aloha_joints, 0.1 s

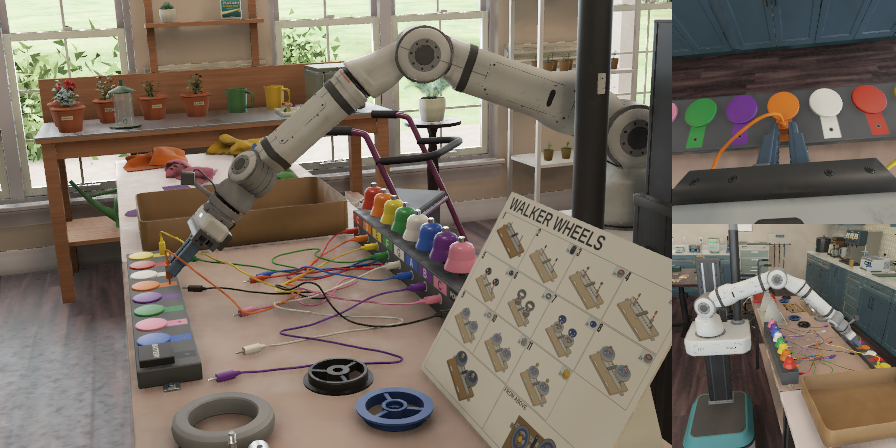R joints -78 61 67 55 13 -65, 197 823 858, -3 70 -71, 100 5 0, 11. Torso joints 492. Base. Camera -1252 827 1302, 95 -20 -26, -22 -97 -4
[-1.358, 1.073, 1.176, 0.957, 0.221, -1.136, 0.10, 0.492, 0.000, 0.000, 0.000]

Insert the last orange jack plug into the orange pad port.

[-1.359, 1.084, 1.171, 0.972, 0.219, -1.152, 0.00, 0.492, 0.000, 0.000, 0.000]
